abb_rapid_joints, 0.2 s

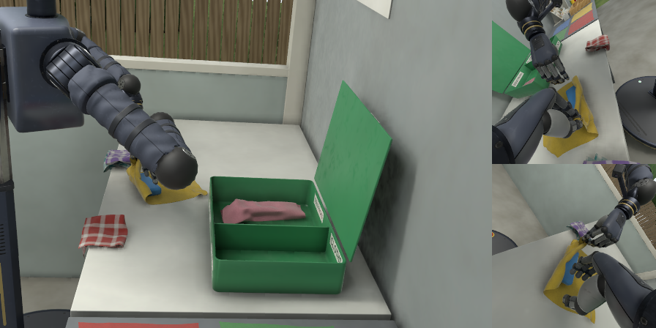R joints 42 53 -77 133 51 -52 -12, 323 -76 82, 14 -1 -99, 7 100 0, 43, tips 14 17 124, 22 74 126, 4 75 126, -13 76 122, -28 76 110. L joints 65 55 -97 125 77 -42 -22, 332 95 82, -5 0 -100, -3 100 0, 0, tips 16 -38 125, 20 -51 126, 4 -48 125, -13 -47 121, -28 -49 109. Torso joints 747. Base. Camera -294 -1586 832, 49 78 -39, 86 -50 8
T_ROB_R: MoveAbsJ [41.8,53.1,-76.5,133.1,51.2,-51.9,-11.6], vmax, fine, tool0;
T_ROB_R: g_MoveTo 42.5;
T_ROB_R: Set_thumb [14.4,17.2,123.9];
T_ROB_R: Set_index [21.9,74.4,125.7];
T_ROB_R: Set_middle [4.0,75.1,125.6];
T_ROB_R: Set_ring [-12.7,76.3,121.7];
T_ROB_R: Set_little [-27.6,75.7,109.7];
T_ROB_L: MoveAbsJ [65.0,54.9,-97.2,125.1,77.5,-41.7,-21.7], vmax, fine, tool0;
T_ROB_L: g_MoveTo 0.0;
T_ROB_L: Set_thumb [16.5,-37.7,125.2];
T_ROB_L: Set_index [20.4,-51.2,125.8];
T_ROB_L: Set_middle [3.9,-47.6,124.6];
T_ROB_L: Set_ring [-12.8,-47.0,121.4];
T_ROB_L: Set_little [-27.9,-49.5,108.8];
Set_torso [747.0];
Set_base [0.0,0.0,0.0];

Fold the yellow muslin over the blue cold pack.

T_ROB_R: MoveAbsJ [42.1,53.5,-76.4,132.6,52.0,-51.5,-12.3], vmax, fine, tool0;
T_ROB_R: g_MoveTo 46.9;
T_ROB_R: Set_thumb [14.4,15.5,123.6];
T_ROB_R: Set_index [21.0,77.7,125.4];
T_ROB_R: Set_middle [4.0,77.3,125.1];
T_ROB_R: Set_ring [-12.7,77.6,121.6];
T_ROB_R: Set_little [-27.9,79.8,109.2];
T_ROB_L: MoveAbsJ [65.9,52.4,-96.3,119.3,86.6,-43.6,-27.4], vmax, fine, tool0;
T_ROB_L: Set_thumb [17.4,-60.7,115.4];
T_ROB_L: Set_index [19.6,-37.5,120.6];
T_ROB_L: Set_middle [4.0,-44.0,122.6];
T_ROB_L: Set_ring [-12.8,-47.1,121.5];
T_ROB_L: Set_little [-27.9,-49.4,108.8];
Set_base [-0.1,0.0,0.0];
